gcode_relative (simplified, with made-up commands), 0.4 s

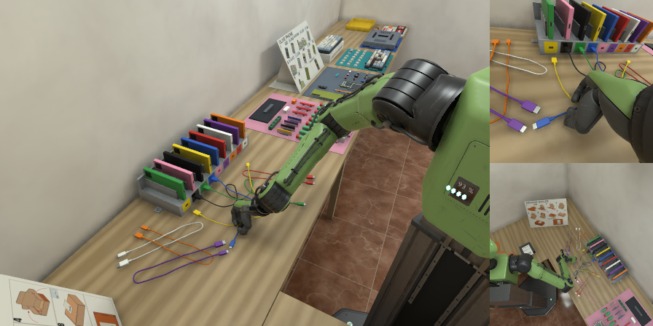R 265 -468 -1, 34 5 -94, -13 -99 -10, 5, tips 18 33 106, 18 62 107, 7 43 74, -10 40 66. Base. Camera 576 95 789, -41 -66 -63, -84 54 -2

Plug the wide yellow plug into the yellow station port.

G91 G1 X3.3 Y3.9 Z0.2 A0.1 B-0.1 C-1.3 S4.2
M100 (index) 0.7 -1.3 0.4
